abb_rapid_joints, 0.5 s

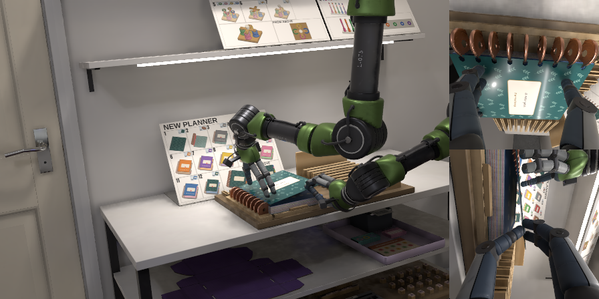R joints -81 7 66 -55 -72 85, 370 194 866, 99 16 2, -4 17 98, 0, tips 0 -7 144, 12 5 146, -12 5 145. L joints 23 -1 101 30 -69 156, 490 305 866, -2 -26 -96, 100 -6 0, 126, tips 0 73 146, 12 -71 147, -12 -71 146. Torso joints 697. Base. Camera -792 1001 1295, 89 -41 -21, -43 -90 -8
T_ROB_R: MoveAbsJ [-80.6,6.6,66.1,-54.6,-71.6,84.8], vmax, fine, tool0;
T_ROB_R: g_MoveTo 0.0;
T_ROB_R: Set_thumb [0.0,-6.8,143.8];
T_ROB_R: Set_index [11.5,5.1,146.1];
T_ROB_R: Set_middle [-11.5,4.7,145.3];
T_ROB_L: MoveAbsJ [23.1,-1.4,101.0,30.1,-69.4,155.8], vmax, fine, tool0;
T_ROB_L: g_MoveTo 126.1;
T_ROB_L: Set_thumb [0.0,72.5,145.9];
T_ROB_L: Set_index [11.5,-71.5,146.6];
T_ROB_L: Set_middle [-11.5,-71.3,146.4];
Set_torso [696.6];
Set_base [0.0,0.0,0.0];

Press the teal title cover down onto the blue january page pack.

T_ROB_R: MoveAbsJ [-80.5,6.7,66.0,-54.5,-71.7,84.7], vmax, fine, tool0;
T_ROB_R: g_MoveTo 0.4;
T_ROB_R: Set_thumb [0.0,-7.3,144.0];
T_ROB_R: Set_index [11.5,4.4,145.9];
T_ROB_R: Set_middle [-11.5,4.8,145.3];
T_ROB_L: MoveAbsJ [23.2,-1.4,98.9,30.5,-67.6,154.6], vmax, fine, tool0;
T_ROB_L: Set_thumb [0.0,72.8,145.8];
T_ROB_L: Set_index [11.5,-71.6,146.5];
T_ROB_L: Set_middle [-11.5,-71.3,146.3];
Set_base [0.0,0.1,0.0];
